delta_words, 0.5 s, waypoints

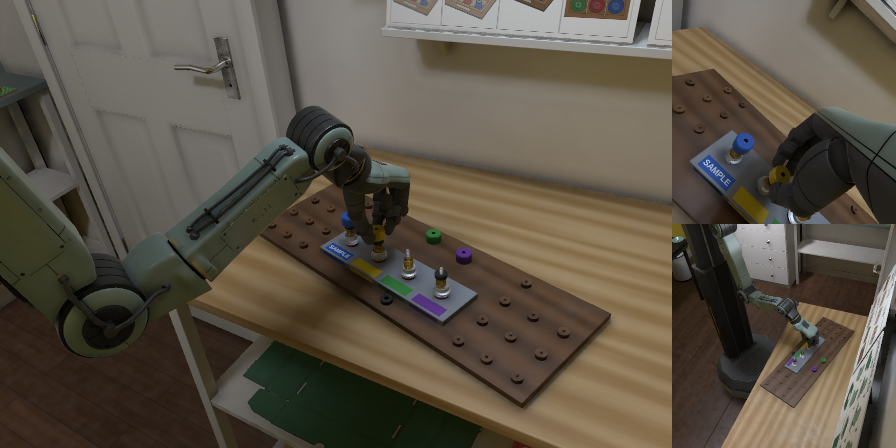R -2 582 817, 0 100 0, 63 0 78, 19, tips 19 37 148, 31 74 150, 8 75 149, -13 50 68. Base. Camera 1473, -7 57 82, 99 12 0

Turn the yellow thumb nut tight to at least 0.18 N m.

R away 1 cw 37 close 15t503517495i498491497m500492497r500502499 B500500500
